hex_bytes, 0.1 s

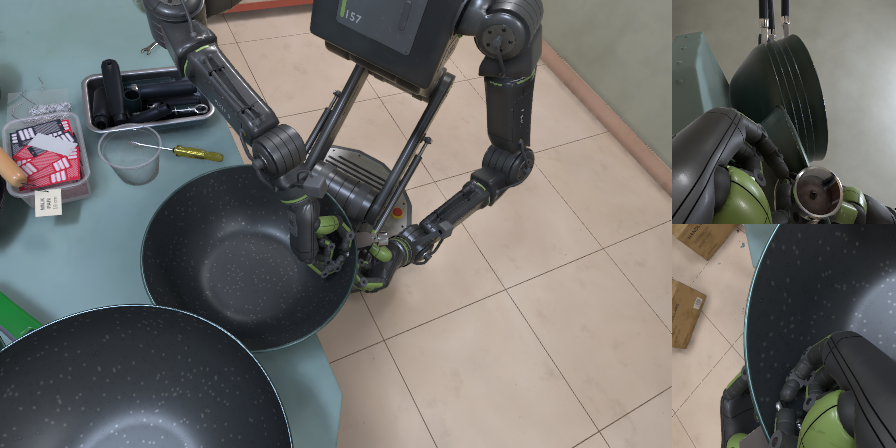R 128 668 366, 85 53 1, -37 61 -70, 0, tips 15 36 106, 19 57 107, 7 45 63, -10 43 56, -22 42 51. L 125 667 363, -87 -50 2, 5 -4 100, 0, tips 17 -35 106, 19 -55 108, 7 -44 65, -10 -42 57, -22 -41 52. Camera 750, 13 83 54, 99 -16 0

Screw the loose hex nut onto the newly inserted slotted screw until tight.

800800800800800800FFF800800800800800800800800800800800800800800800800800800800800800FFF8017F37F3800800800800800800800800800800800800
